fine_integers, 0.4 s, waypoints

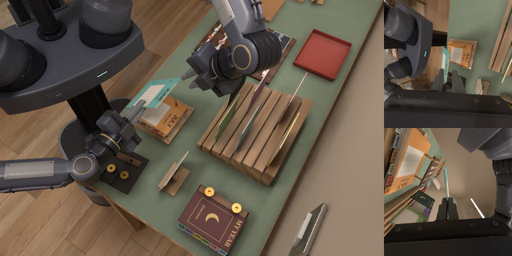R 365 98 956, -40 92 -2, -57 -23 79, 2. L 439 207 1067, -58 -26 -77, 70 31 -64, 18. Base. Camera 827 -42 1654, -41 26 -87, 56 83 -1
36484,9753,95646,-10896,18250,20643,195,43870,20700,106698,-14425,-22220,7983,1795,0,0,0

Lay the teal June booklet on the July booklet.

35479,9835,92629,-7334,23328,21892,0,43311,32805,108162,-16312,-25194,2908,1795,0,-1,1
